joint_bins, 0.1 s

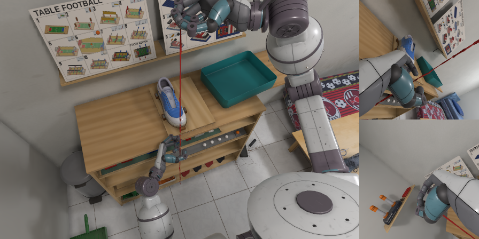R joints 127 23 -33 107 79 -68 106, 602 109 1514, -18 97 -17, 98 18 0, 0, tips 24 50 133, 29 64 135, 9 56 78. L joints 31 13 4 125 79 -56 39, 610 74 865, 0 -100 -4, -100 0 0, 21, tips 24 -29 133, 25 -87 135, 9 -54 93. Torso joints 315. Base. Camera 176 271 1826, 51 -20 -84, -37 -93 0

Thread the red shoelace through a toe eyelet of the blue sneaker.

128 128 128 128 128 128 128 1 128 128 128 128 128 128 128 128 128 128 128 128 128 128 128 128 46 128 128 128 128 128 128 128 128 128 128 128 128 128
